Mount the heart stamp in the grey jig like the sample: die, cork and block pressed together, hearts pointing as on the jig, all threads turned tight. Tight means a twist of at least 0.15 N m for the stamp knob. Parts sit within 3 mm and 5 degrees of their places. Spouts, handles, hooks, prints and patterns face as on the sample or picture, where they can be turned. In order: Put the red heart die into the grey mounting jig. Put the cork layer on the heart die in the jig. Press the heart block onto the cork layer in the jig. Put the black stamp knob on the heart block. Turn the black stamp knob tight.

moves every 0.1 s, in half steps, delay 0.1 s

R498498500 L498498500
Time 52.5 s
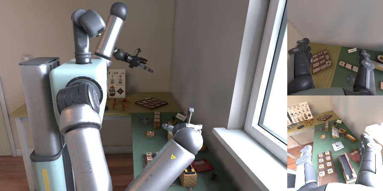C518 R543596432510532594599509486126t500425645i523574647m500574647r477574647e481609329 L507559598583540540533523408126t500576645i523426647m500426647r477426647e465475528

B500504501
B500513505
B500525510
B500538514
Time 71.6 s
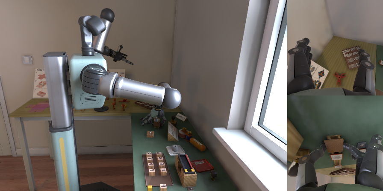C518 R525652554500594534400497509040t500469645i523594637m500527646r477594637e531571457 L465559675575540553548523415126t500576645i523426647m500426647r477426647e436475599

R496460500500498500500i500497502r500497502
R490448507500496500500i500497502r500497502
R467448524500492500500
R446458541500488500500i500498501m500487497r500498501e503474548
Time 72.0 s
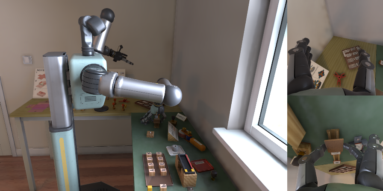C518 R524643555500594534400497506040t500469645i523590639m500527646r477590639e532566460 L465559675575540553548523415126t500576645i523426647m500426647r477426647e436475599

R431480552500486500500
R425500558500484500500i500497501r500497501
R434516548500486500500t500509498i500496502r500496502
R454520532500488500500i500495503r500495503
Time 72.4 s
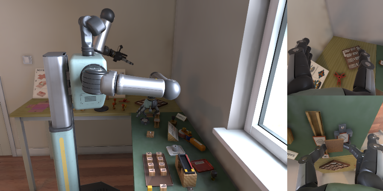C518 R509640567496594534400497495040t500470645i523587641m500527646r477587641e531565474 L465559675575540553548523415126t500576645i523426647m500426647r477426647e436475598

R473514517i500494503r500494503
R490508505
hold
Ri500497501r500498501
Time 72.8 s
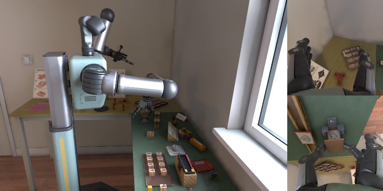C518 R504643571494594534400497492040t500470645i523580644m500527646r477580644e530567478 L465559675575540553548523415126t500576645i523426647m500426647r477426647e436475598

hold
hold
R500506498
R500514498
R500522498
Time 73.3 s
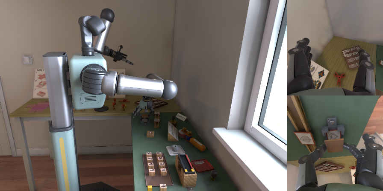C518 R504644571494594534400497492040t500470645i523578645m500527646r477579645e530568477 L465559675575540553548523415126t500576645i523426647m500426647r477426647e436475598

R498526498
R498524498
R500522498
R500516498
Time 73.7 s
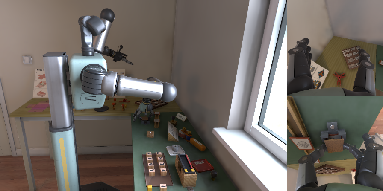C518 R504650571494594534400497492040t500470645i523578645m500527646r477579645e529571478 L465559675575540553548523415126t500576645i523426647m500426647r477426647e436475598

hold
R498500498
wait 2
Rt500505499m500493499
Rt500501500m500500501
Rt500499500m500501500
R498502498
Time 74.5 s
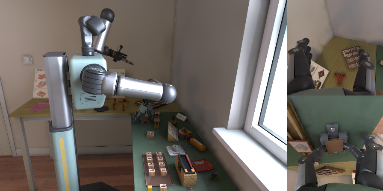C518 R504651571494594534400497492042t500468645i523578645m500528647r477579645e529572477 L465559675575540553548523415126t500576645i523426647m500426647r477426647e436475598

Rt500499500m500501500
Rt500499500m500502500
Rt500495500i500502499m500507501r500502499
Rt500492500i500512493m500510501r500512493
